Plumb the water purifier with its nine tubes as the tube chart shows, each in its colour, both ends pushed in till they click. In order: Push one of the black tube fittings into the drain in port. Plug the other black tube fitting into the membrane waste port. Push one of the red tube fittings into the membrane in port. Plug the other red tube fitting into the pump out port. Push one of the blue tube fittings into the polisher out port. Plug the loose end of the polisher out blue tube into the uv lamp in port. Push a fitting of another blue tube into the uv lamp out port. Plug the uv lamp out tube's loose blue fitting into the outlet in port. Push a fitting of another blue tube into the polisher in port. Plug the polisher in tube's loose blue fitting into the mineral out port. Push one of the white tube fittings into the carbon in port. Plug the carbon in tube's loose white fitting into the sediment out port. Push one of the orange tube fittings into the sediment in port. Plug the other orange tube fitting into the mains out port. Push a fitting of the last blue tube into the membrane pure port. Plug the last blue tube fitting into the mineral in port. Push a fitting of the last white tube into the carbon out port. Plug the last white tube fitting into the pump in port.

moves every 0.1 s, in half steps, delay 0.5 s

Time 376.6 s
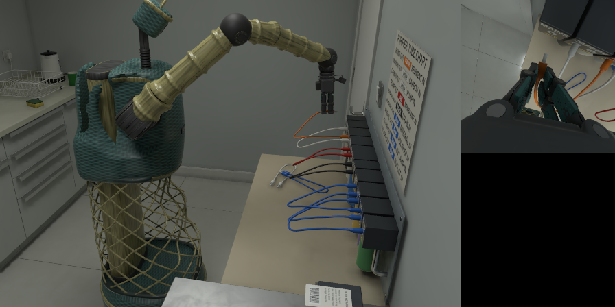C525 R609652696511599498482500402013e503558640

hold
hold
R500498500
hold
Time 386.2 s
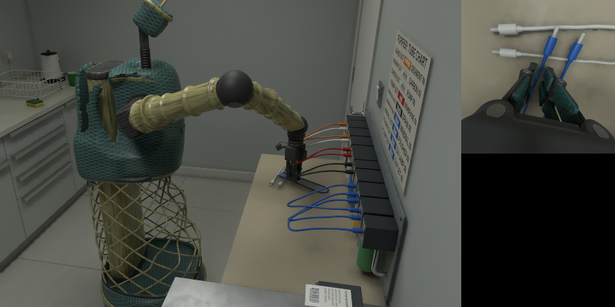C525 R565707647499600501564500577018e500589565

hold
R500500500
hold
R500502500500500503484
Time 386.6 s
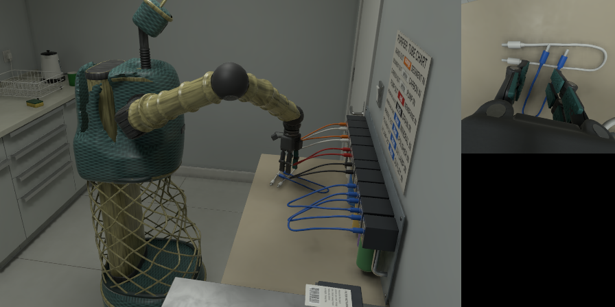C525 R559699651498600502562500578044e497585564

R501518501508504511500
R504534501517508520500
R506542500520508523500
R503540500518508521500
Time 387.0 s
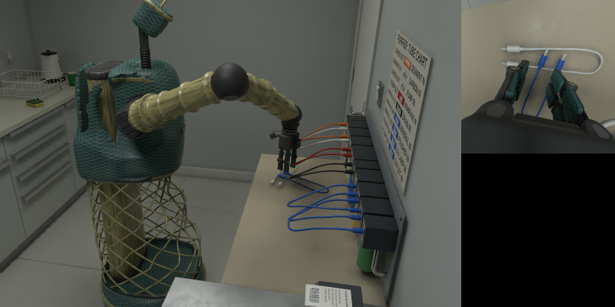C525 R559699652498600502562500579044e497585564

R500532503511504514500
R497526506
R494524506e506514500
R494522506e504514499
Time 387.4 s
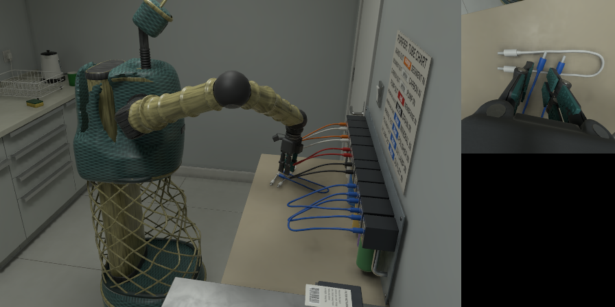C525 R559705652486598512565500576028e500594561

R497514503
R497510503500500500472
hold
hold
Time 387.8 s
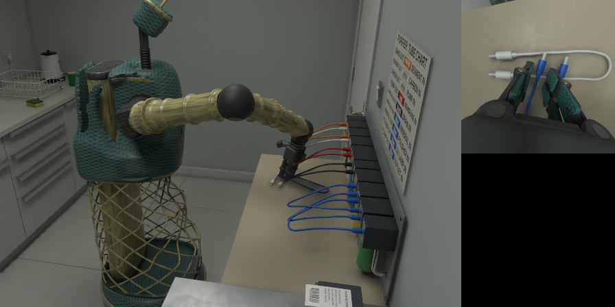C525 R559711653480596517566501575028e502601560

hold
hold
hold
R501484501
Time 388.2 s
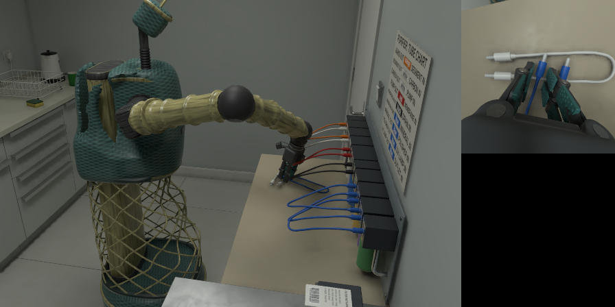C525 R558712653479596517566501575018e502602560

R501454501
R500424503e478468488
R499404501
R499396499
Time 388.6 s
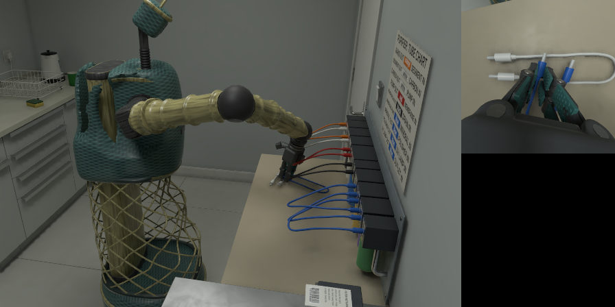C525 R558712653479596517566501575013e502602560

R500390497500504500500
R499390493500514500500e462452490
R497394489500526500500e456454484
R497398480499548499500e444448480
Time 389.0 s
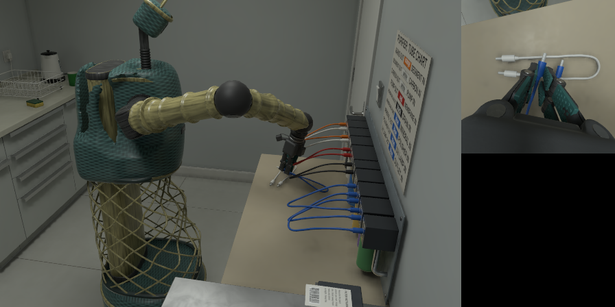C525 R558697653480596517566500575013e498595559

R496400476499568499500
R495400472499574499500
R495402469497576500500
R495406466497576500500e424438493
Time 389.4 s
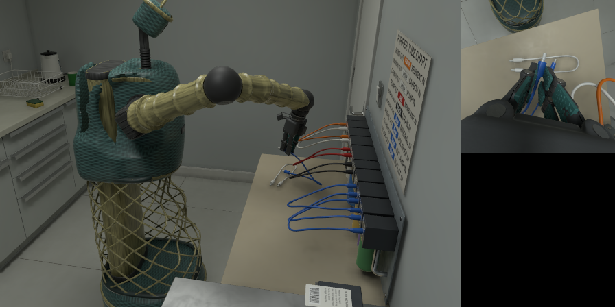C525 R558676652482597519572500570013e492586557

R498410460497576500500e424442496
R501418455499576501500e428442503
R503424449497576500500e429442510
R506434444497576500500e433444515
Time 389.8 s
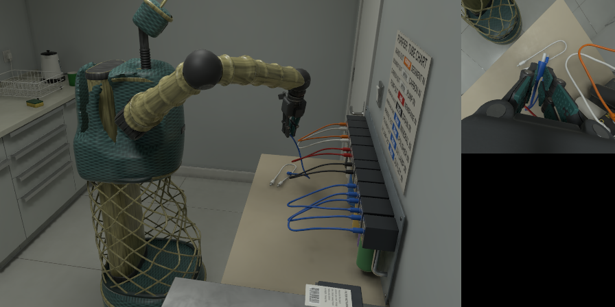C525 R557652645495597524598500519013e473569552

R509442435497578500500e439448520
R512450427497578503500e447452523
R515458421497576503500e454456528
R519468414497576500500e463460531
